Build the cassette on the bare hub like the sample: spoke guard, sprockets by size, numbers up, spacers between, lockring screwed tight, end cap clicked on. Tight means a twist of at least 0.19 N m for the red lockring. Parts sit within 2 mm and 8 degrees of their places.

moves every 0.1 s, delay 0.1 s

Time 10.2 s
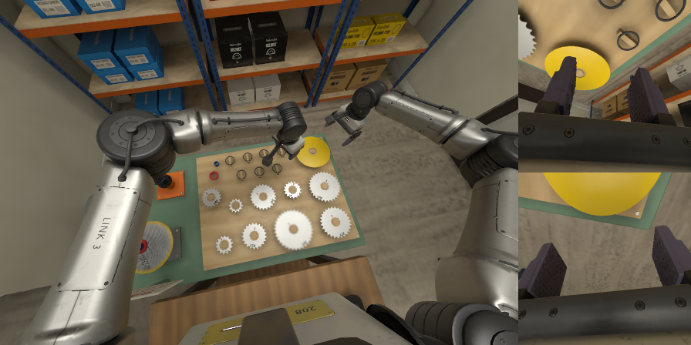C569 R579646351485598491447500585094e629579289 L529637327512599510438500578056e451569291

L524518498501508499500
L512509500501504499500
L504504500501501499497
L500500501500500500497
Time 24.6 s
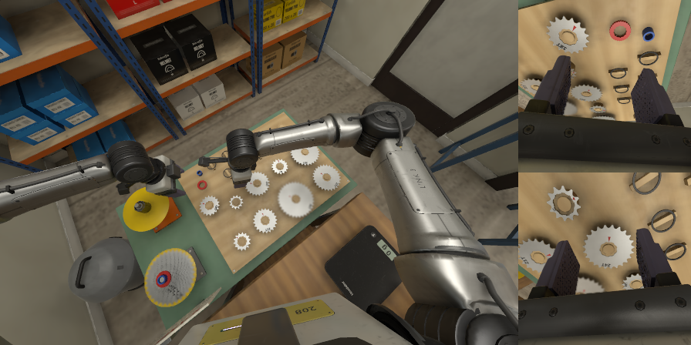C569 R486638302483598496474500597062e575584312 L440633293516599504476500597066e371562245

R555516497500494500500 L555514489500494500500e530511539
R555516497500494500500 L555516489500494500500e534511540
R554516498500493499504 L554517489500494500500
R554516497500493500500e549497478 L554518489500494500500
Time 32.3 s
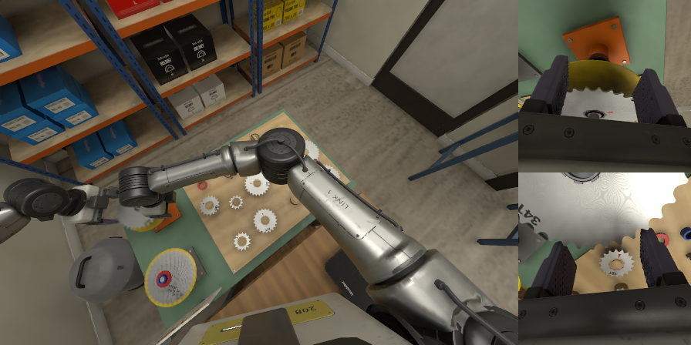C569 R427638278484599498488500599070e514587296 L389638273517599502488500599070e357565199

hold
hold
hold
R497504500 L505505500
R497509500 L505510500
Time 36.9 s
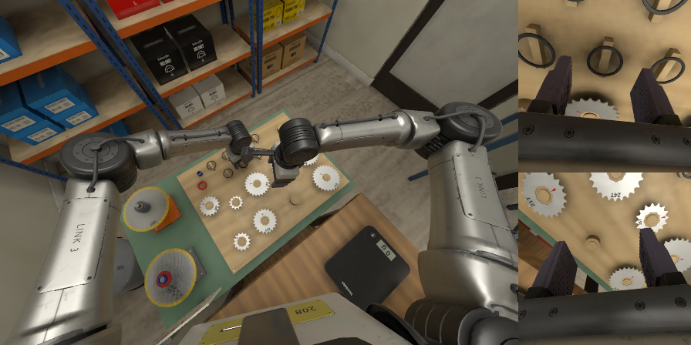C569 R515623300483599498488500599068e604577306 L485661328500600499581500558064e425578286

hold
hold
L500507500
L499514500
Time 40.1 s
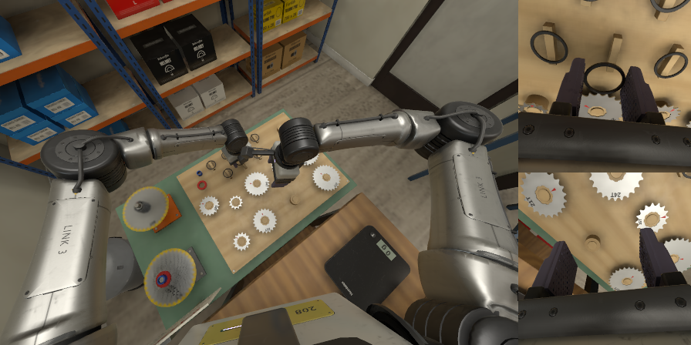C569 R515623300483599498488500599068e604577306 L481656325500600500581500558041e421575285

L465464478e460471484
L464463476e460469480
L463463475
L462465474
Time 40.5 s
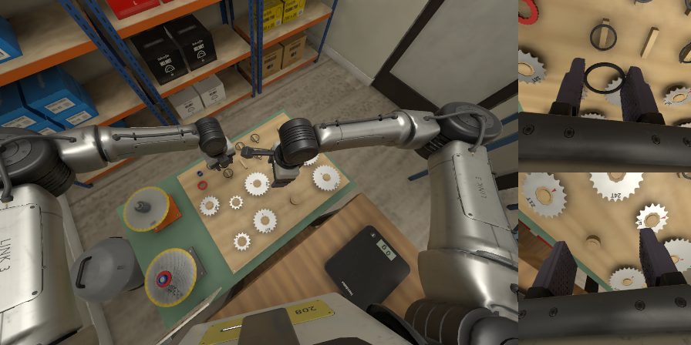C569 R515623300483599498488500599068e604577306 L467642316500600501581499558041e405564279

L459470473
L457475472
L454482470e458486459
L453489468e462489457
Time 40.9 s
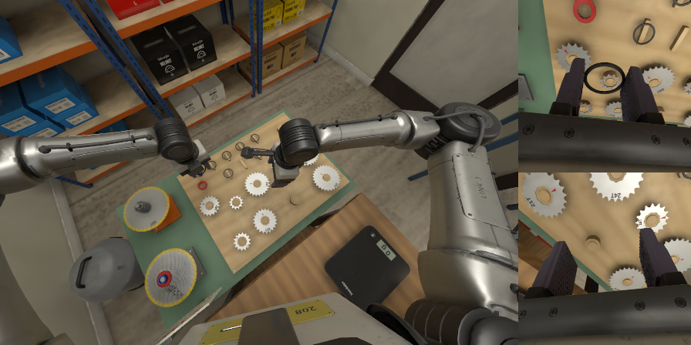C569 R515623300483599498488500599068e604577306 L450630305500600501581499558041e388556266

L452495467
L452498467
L451500468
L451501468
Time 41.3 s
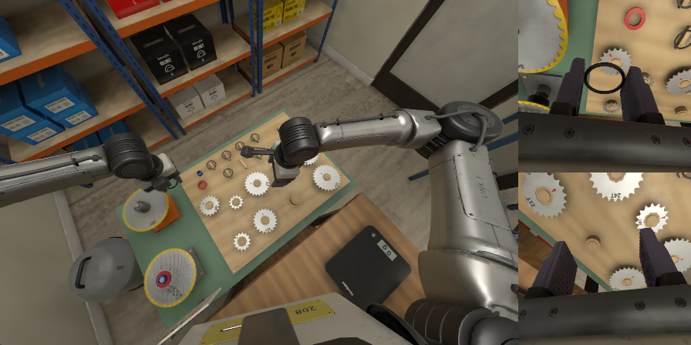C569 R515622300483599498488500599068e604577306 L431627291500600500581499558041e372553246

L453501468
L455502470e479506444
L465507477
L476512485
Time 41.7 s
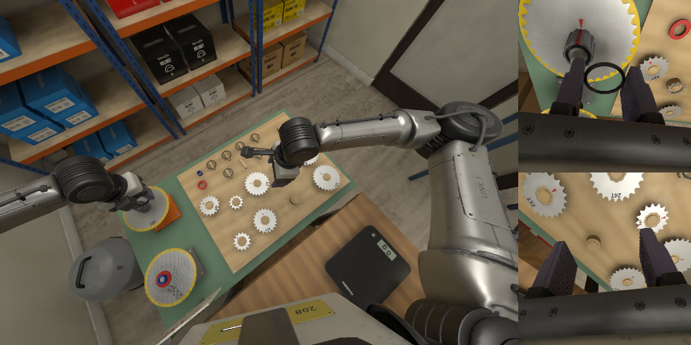C569 R515623300483599498488500599068e604577306 L412628278500600500581499559041e361557223

L489516493
L496516497
L500510500
L500504500
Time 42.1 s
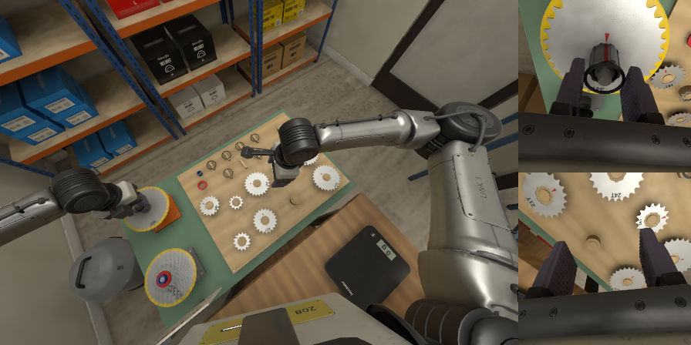C569 R515623300483599498488500599068e604577306 L408634275500600500581500558041e359560216

hold
hold
L500501501
L500503501
L500504501e499506499
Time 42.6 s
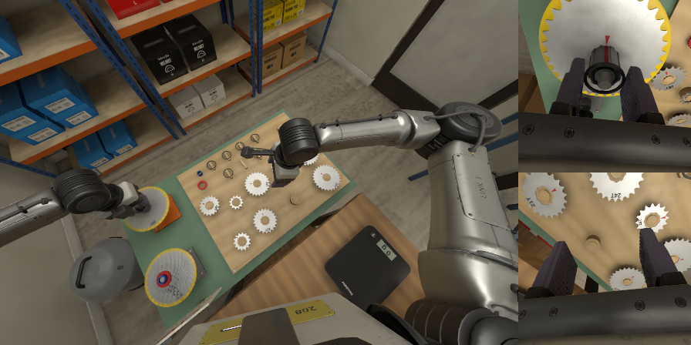C569 R515623300483599498488500599068e604577306 L408635276500600500581500558041e360560216

L500504500e499509498
L500504500
L500503500
hold
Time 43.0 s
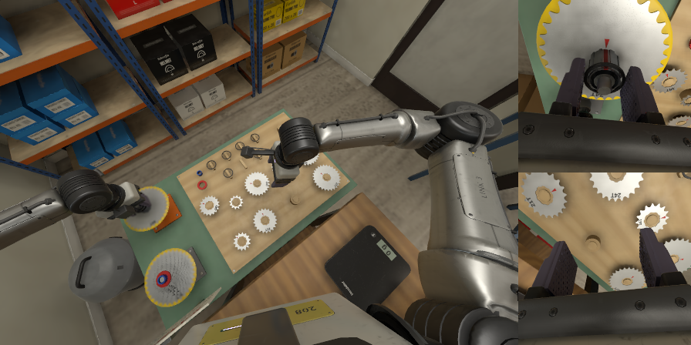C569 R515623300483599498488500599068e604577306 L408636276500600500581500558041e359562216

L500501500
hold
hold
L500506500
L500512500
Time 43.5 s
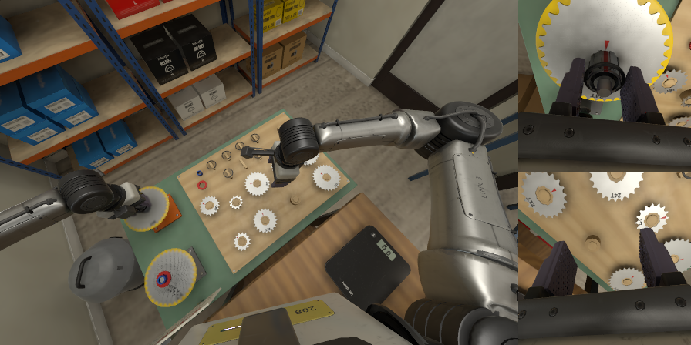C569 R515623300483599498488500599068e604577306 L408637276500600500581500558041e359562216

L500515500
L500514500500500500511
L500509500
hold
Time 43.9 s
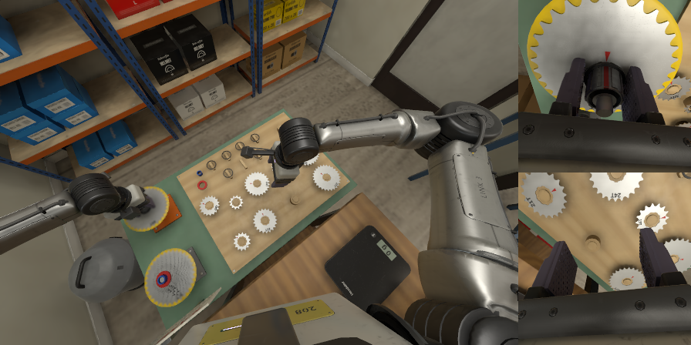C569 R515623300483599498488500599068e604577306 L408643276500600500581500559041e360564218

hold
hold
hold
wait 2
R506504506500499500500 L500490500
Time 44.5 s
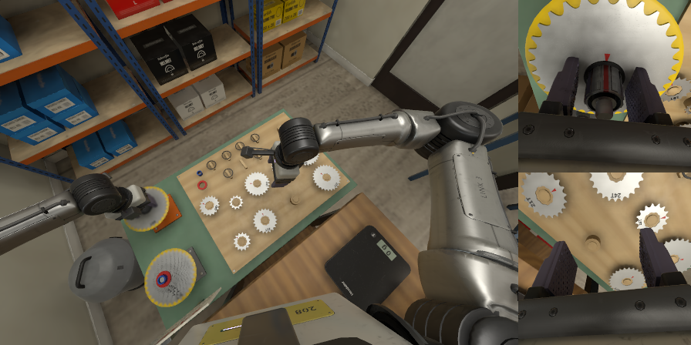C569 R515623300483599498488500599068e604577306 L408643276500600500581500558052e360564218

R513508512500497500500 L500478500
R521514520500495500500 L500468500
R527518526500493500500 L503466501500499500500
R531522530500493500500 L518472507499494500500e503487513
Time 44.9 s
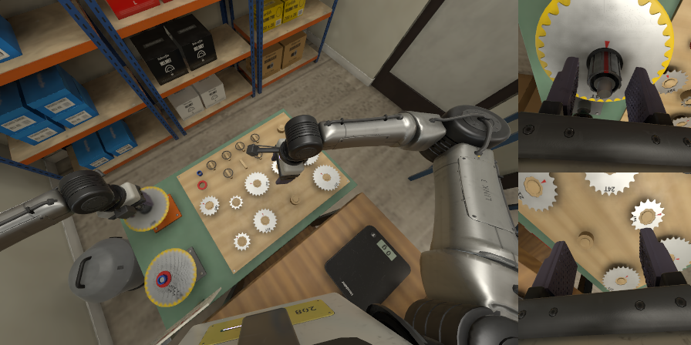C569 R519626304483599497484500599068e609578304 L408635276500600500581500558052e359562215

R534523531500493500497 L535482515499488499503e510486536
R535522533500492500497 L548491521498485499500e516487552
R535522533500492500500 L552496522498483498504
R534523532501492500500 L554500522498482498500
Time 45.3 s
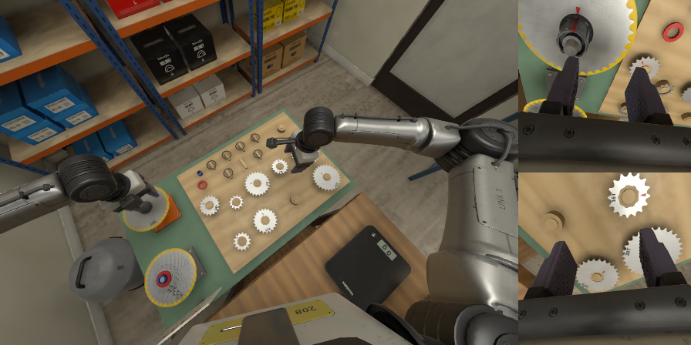C569 R532635317483598495474501596068e618580298 L420627281501600499572500569054e363557227

R533523531501492500500 L554500522499482498500
R534523532500492500500 L554500522499482498500e533497552
R534523533500492500500e504503496 L554500522499481498503
R534523532501493500500e503502497 L554500522499481498500
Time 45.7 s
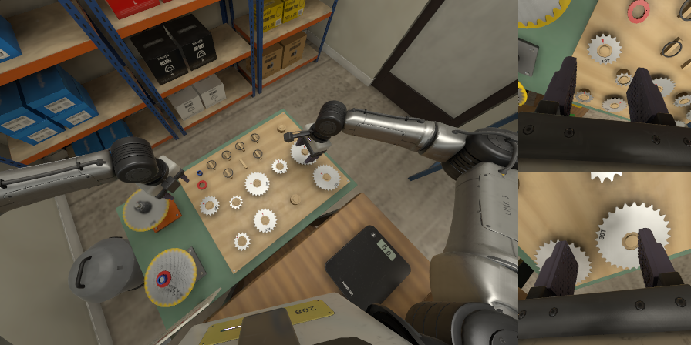C569 R546644330484598493463500593065e623582294 L442626290504600498552500585056e374556250

R533522532501493500497 L554500522500482498500
R533522530500493500500 L554500523500482497500
R530520529500493500500 L554501523500482497503
R524516523501494500500 L553504523500482498500
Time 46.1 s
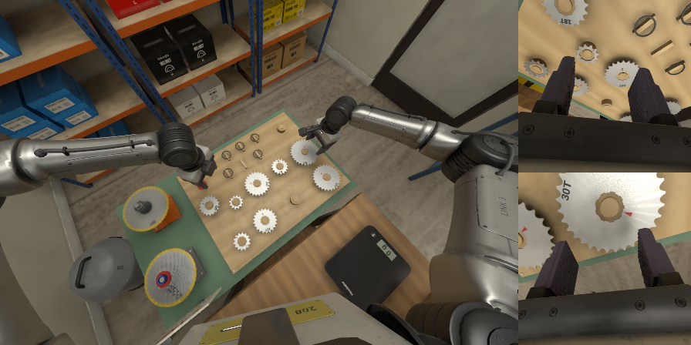C569 R560653343484598491453501588065e623584293 L464626300507600498528500596059e390556268

R517512516501496500500 L553508522500482498500e545507530
R509506508 L552513521500483498500e546510527
R502502503500499499500 L550517521500483497500e545514523
L548522521500483498500e545518520
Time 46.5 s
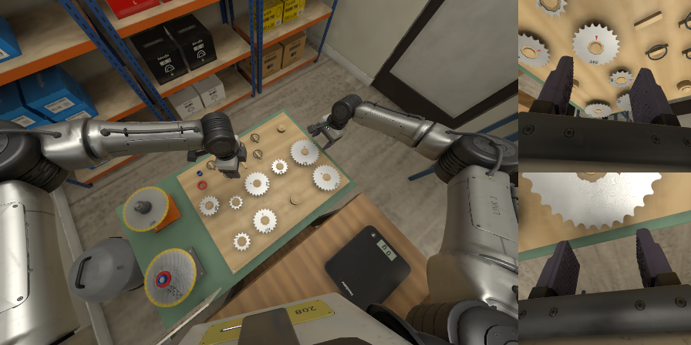C569 R567659351485598491448500585062e621586294 L485630309510599499503500600062e408560280

Re500501500 L547527521501484498500e546521517
L547529520501485498500
L546529520501485498500
L545529520501484498500
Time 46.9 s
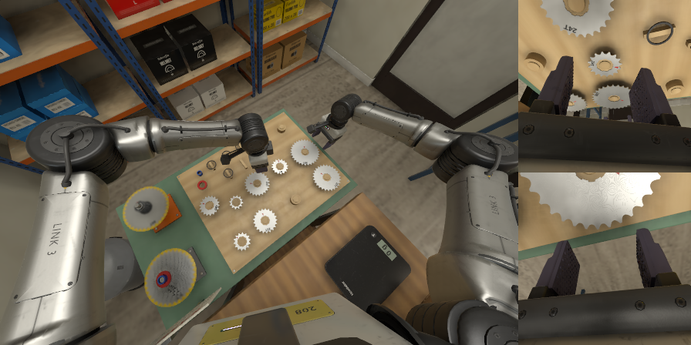C569 R567659351486598490447501585062e621586294 L505640318513599502480501598062e427568288

R500500500 L545529520502484498500
L544529520502485498500e551523501
L542528519501486498500e552522498
L533523516501488499500
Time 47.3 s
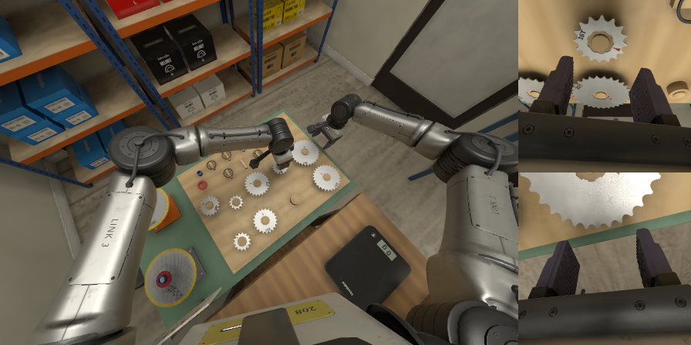C569 R567659351486598490447501585062e621586294 L524651326514599506459500591062e448579290

L523516512501491499500
L511508507
hold
hold
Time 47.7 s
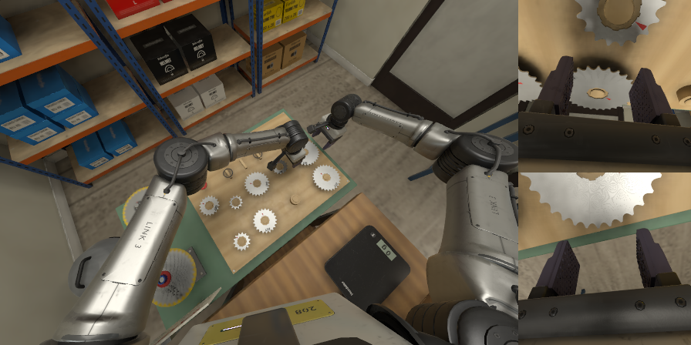C569 R567659351486598490447501585062e621586294 L535658331515599508447501585062e461585288

hold
hold
hold
R499506500 L500507501
R499513500 L500514501
